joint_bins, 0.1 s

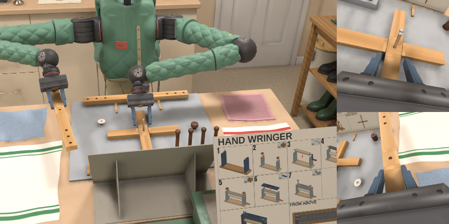R joints 104 74 -94 128 -119 58 51, 734 -338 124, 76 18 -63, 22 -98 -1, 40. L joints 100 31 -99 118 -132 82 94, 778 2 40, 73 1 -68, 2 -100 0, 54. Torso joints 500. Base. Camera 2182 -135 1060, -81 14 -56, 15 99 3

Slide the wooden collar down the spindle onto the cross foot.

128 128 128 128 128 128 128 69 131 127 129 127 131 124 124 108 128 128 128 128
